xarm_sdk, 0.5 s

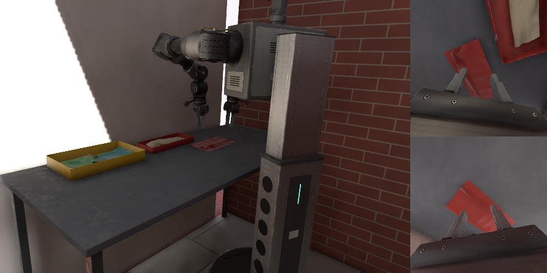R 481 -71 116, 1 7 -100, -99 11 0, 54. L 490 105 115, -2 -9 -100, 99 -11 -1, 54. Base. Camera -905 758 448, 87 -43 -25, -43 -90 4
right.set_servo_cartesian([480.7, -70.6, 115.8, 179.9, 4.2, -96.2])
right.set_gripper_position(414)
left.set_servo_cartesian([490.1, 104.7, 114.7, -179.5, 5.1, 83.5])
left.set_gripper_position(417)
base.move(0.0, 0.0, 0.0)

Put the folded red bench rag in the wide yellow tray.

right.set_servo_cartesian([460.2, -44.7, 102.7, 179.9, 5.0, -116.9])
right.set_gripper_position(468)
left.set_servo_cartesian([515.1, 83.3, 102.0, -179.3, 7.2, 63.0])
left.set_gripper_position(471)
